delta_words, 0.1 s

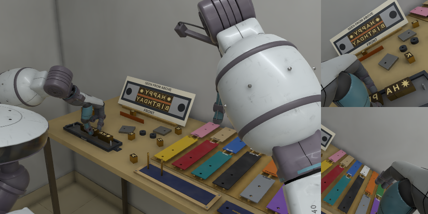R 176 275 670, 0 100 0, 64 0 77, 119, tips 21 -14 152, 30 130 154, 6 130 155. L -250 529 1061, 2 100 3, -54 3 -84, 10, tips 22 -37 153, 24 -80 155, 9 -55 93. Base. Camera 562, 0 38 92, 100 -1 0

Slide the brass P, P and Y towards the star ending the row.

L right 0 close 10t500494499i500506499m500500497 B500500500
